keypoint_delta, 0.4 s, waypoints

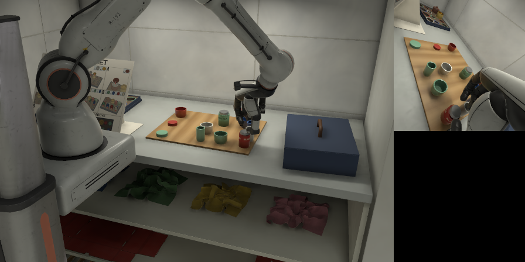R 166 509 1184, 0 100 3, -29 -3 96, 28, tips 23 32 155, 24 101 157, 9 62 105, -14 57 94, -30 55 84. Base. Camera 580, 0 40 92, 100 0 0

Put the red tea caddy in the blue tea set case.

R501521504498500504500501495t500501501i500500500m500500499r500500500l500500500 B500500500
